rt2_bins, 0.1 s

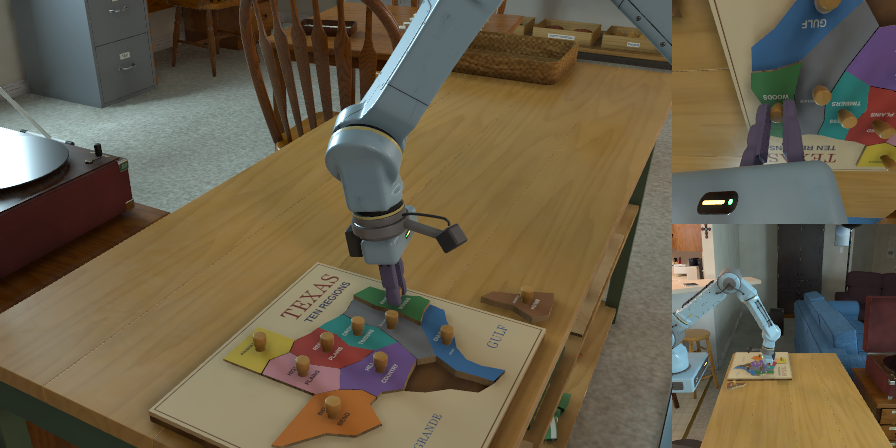R 508 21 41, -21 -3 -98, -16 99 0, 14. Base. Camera 205 698 530, 44 -77 -47, -87 -49 0

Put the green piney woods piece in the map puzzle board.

0 128 128 126 128 128 128 255 128 128 128
